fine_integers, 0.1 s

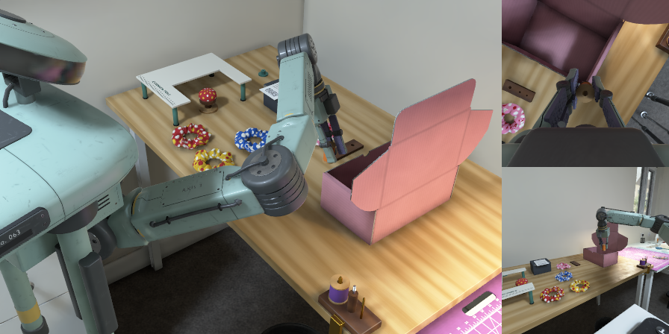R 733 -208 169, 9 -38 -92, -98 -21 -1, 24. Base. Camera -229 -747 943, 62 50 -60, 63 -78 -1
73287,-20776,16850,22192,-18026,4649,2355,0,0,0

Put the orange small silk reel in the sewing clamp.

67825,-21676,16513,21502,-18755,4387,1604,24,-9,0
